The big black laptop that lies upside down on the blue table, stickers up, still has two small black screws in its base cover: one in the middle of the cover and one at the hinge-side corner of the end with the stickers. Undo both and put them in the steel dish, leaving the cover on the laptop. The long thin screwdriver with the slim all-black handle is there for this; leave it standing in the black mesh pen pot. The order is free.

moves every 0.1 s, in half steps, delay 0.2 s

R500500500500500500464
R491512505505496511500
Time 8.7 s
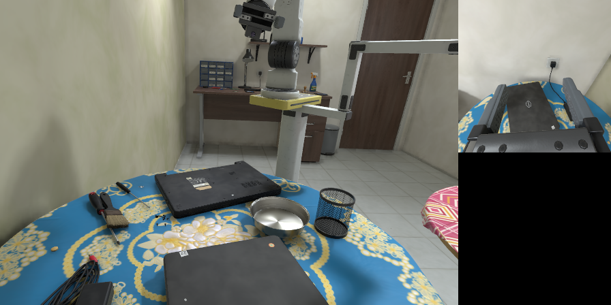C520 R512481379498512401402480499068

R473530513513492527500
R454550524523486544500
R441566531529478557500
R436574536532472563500
R436578536534466562500
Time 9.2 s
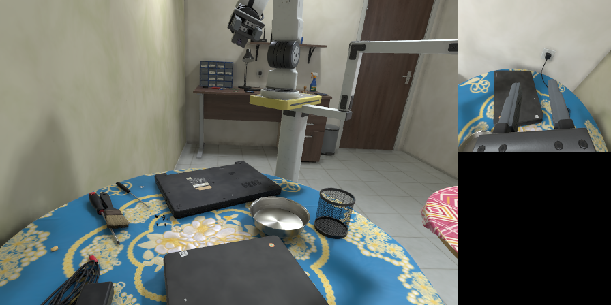C520 R506488383501523403409459489032

R436574536533462560500
R436572536531458559500
R438572538529456557500
R440572537528452553500
R442568535528448551500
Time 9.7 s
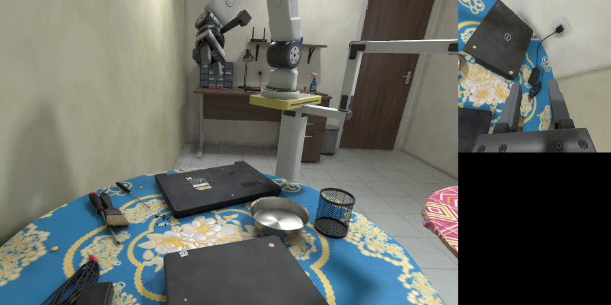C520 R489508392511553416453428449032

R442566535528446549500
R442566535528444547500
R442566537527442545500
R444564535525440543500
R444562535525438541500
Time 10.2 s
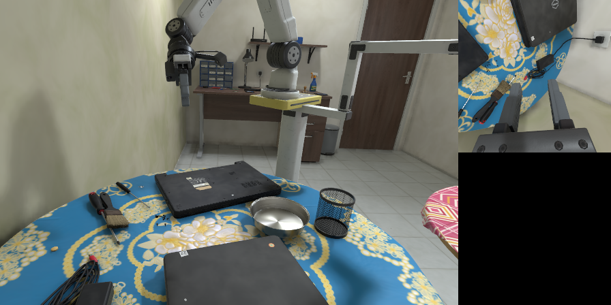C520 R473525402517578439517437424032

R444562535527436537500
R442560537526434535500
R442560537526432533500
R442558535526432533500
R442558535528432531500
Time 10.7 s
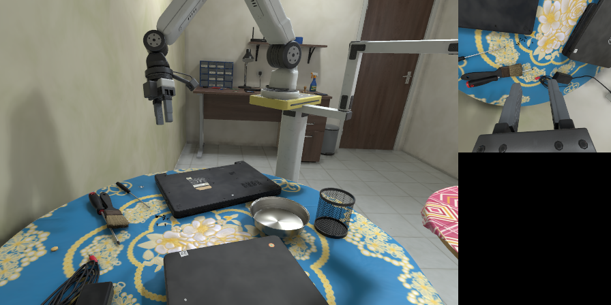C520 R457543412513595471579473445032

R442558535529430527500
R440558535529430525500
R440558535531428523500
R440556535533428520500
R440556533532428516500
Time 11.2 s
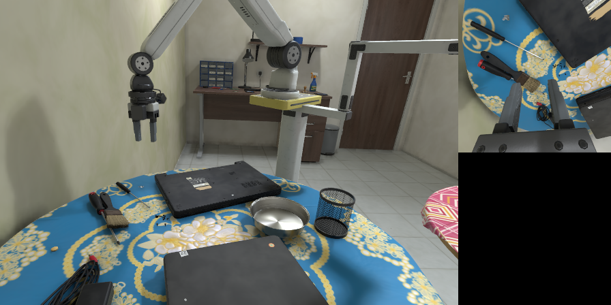C520 R441558421498600501600502501032

R438556534534426514500
R436558536536426514500
R443550531532434512500
R454538524525450507500
R471522513515470504500
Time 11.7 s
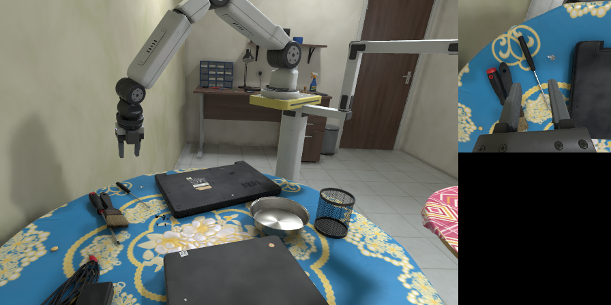C520 R427572429480596521581504558032

R489510505506486503500
hold
R500500500500500500500
hold
hold
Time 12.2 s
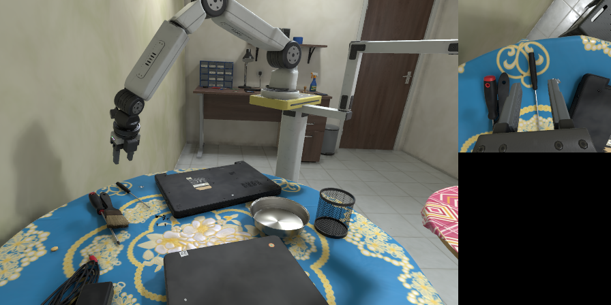C520 R422576431472593526568500573032

R496530498500500500496
R490562497
R488584499
R488584501
R490568503
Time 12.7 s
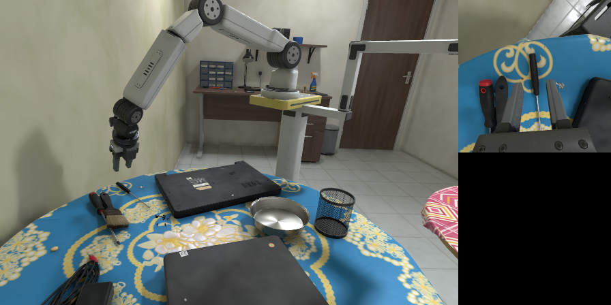C520 R420584431473593526568500573028

R494544501
R498520500
hold
R500500500
hold
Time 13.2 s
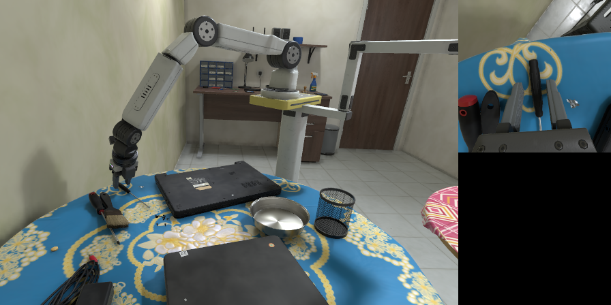C520 R419597431473593526568500573028

hold
R500502500
R500506500
R500510500
R500510500
R500510500
R500510500
R500512500
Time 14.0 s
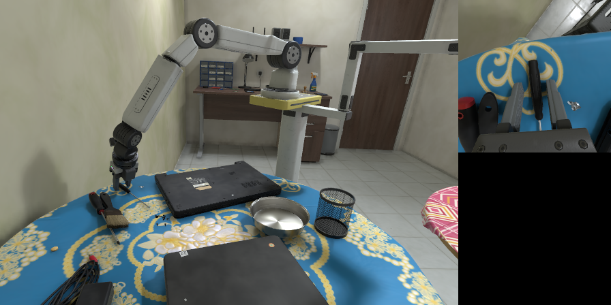C520 R419598432473593526568500573028

R500500500
hold
hold
hold
hold
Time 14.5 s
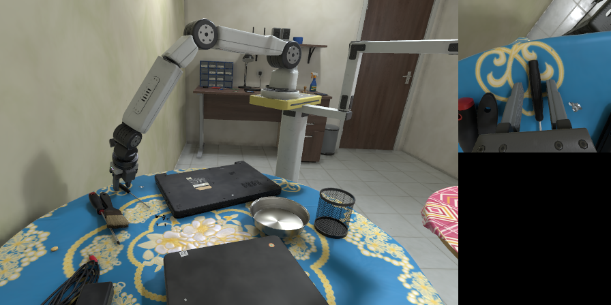C520 R419599431473593526568500573028

hold
R500498500
R500496500500500500472
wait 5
R500470500
R508438497500504498500
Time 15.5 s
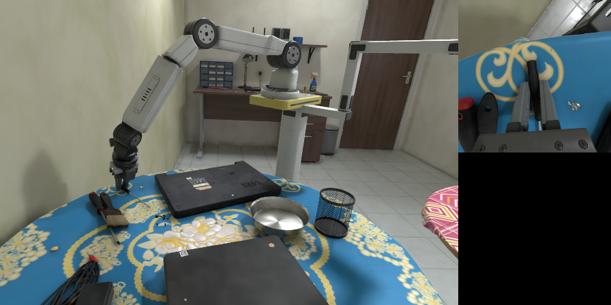C520 R419598431473593526568500573012

R537418488495522495500
R570420478492542487500
R597430468492560483500
R610440463491568479500
R616446460493570475500
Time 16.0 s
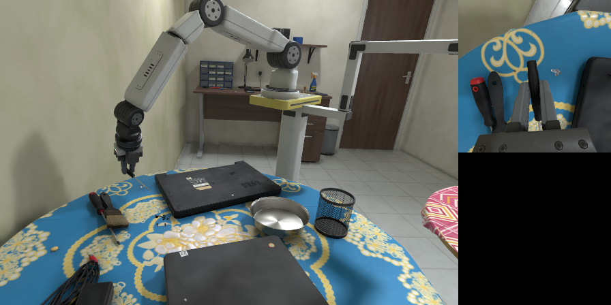C520 R428582428483595526581499558012

R616448460493570473500
R614450460496570470500
R612450461498568470500
R608450461500564468500
R606450461502560466500
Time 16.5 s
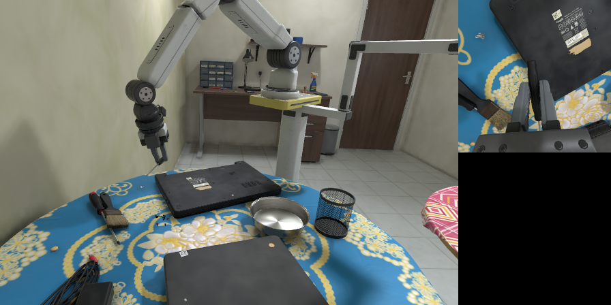C520 R457568418520596521598480501012

R602452462504558463500
R600454462505558461500
R594458463505556459500
R592462463507552459500
R589466465509550457500
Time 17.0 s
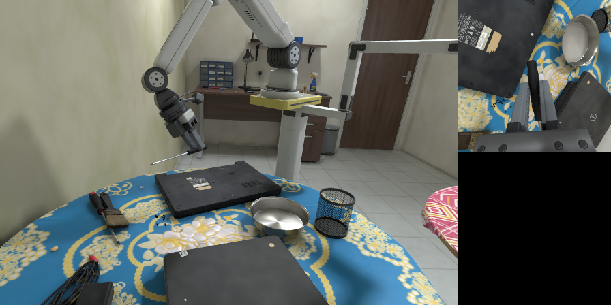C520 R484556408555584503575453453012

R587468466509550457500
R583470466511550454500
R582470464513548454500
R582472464515548454500
R582474464517548454500
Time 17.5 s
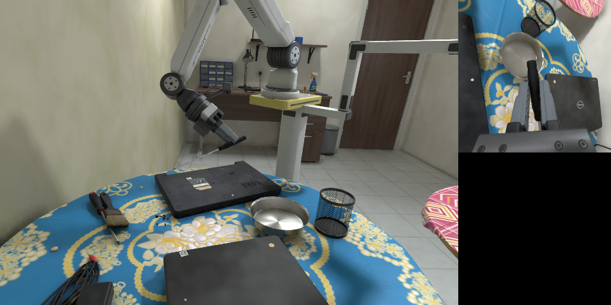C520 R507547399578558479525439425012

R584476464519548453500
R586478464522548451500
R590480461524548451500
R594482459527546453500
R596482456527544457500
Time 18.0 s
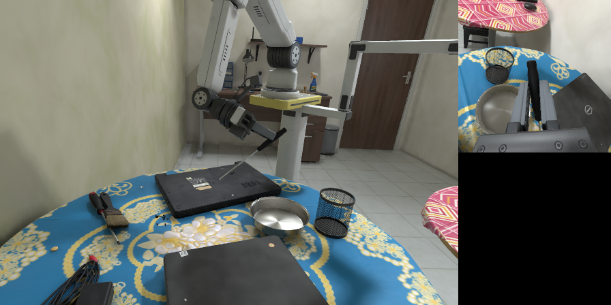C520 R529541390582530451466456417012

R596482458526540461500
R596482458524536463500
R596484460520534465500
R594484461517530470500
R588486463513528472500
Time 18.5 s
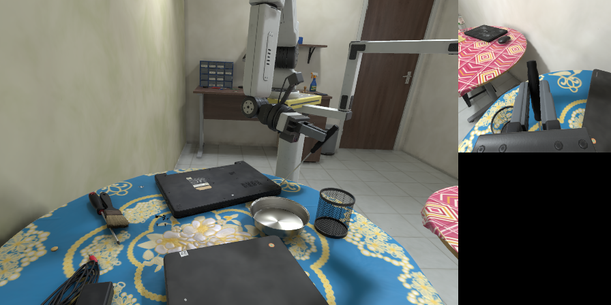C520 R557536378566515427426497433012

R571488469507522477500
R552492480504516483500
R527494489
hold
hold
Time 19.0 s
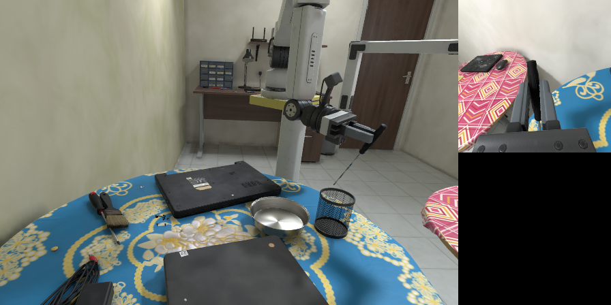C520 R574533371555510417417515446012

R498500498500500500500
hold
R500512502
R498532504502500500500
R497556506
R495576509
R497584512
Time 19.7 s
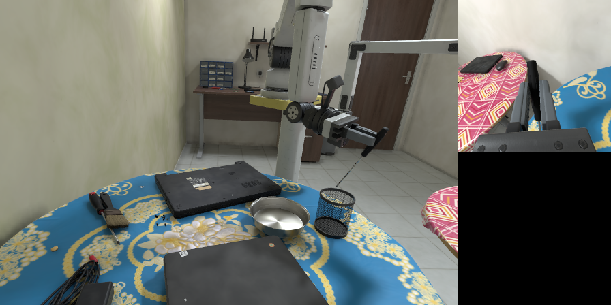C520 R574537371555510417417516447012

R497584512500502500500
R497572510
R497556508
R497538506
R499526506
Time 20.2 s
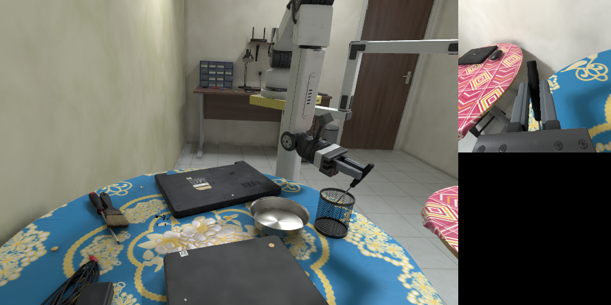C520 R573556374555510417417516447012

R500516504500500500524
hold
R500502500
hold
hold
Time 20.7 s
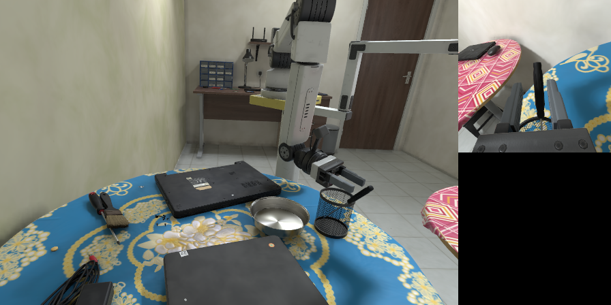C520 R572562375555510417417516447036

hold
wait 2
R496472504
R497444506500498498500
R500432504501486488500
R506440499501470478500
